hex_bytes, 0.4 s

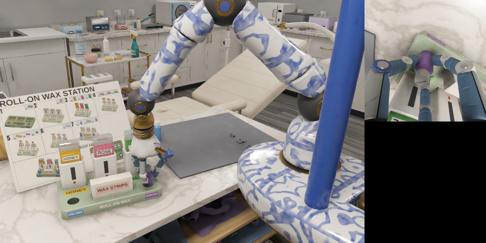R -100 552 868, 3 99 13, -92 8 -39, 28, tips 0 -22 146, 17 10 146, -20 11 146. Base. Camera 622, 0 39 92, 100 -1 0

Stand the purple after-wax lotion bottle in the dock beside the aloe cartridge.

800800800800800800C0E8007B780A8518388107B3828812800800800
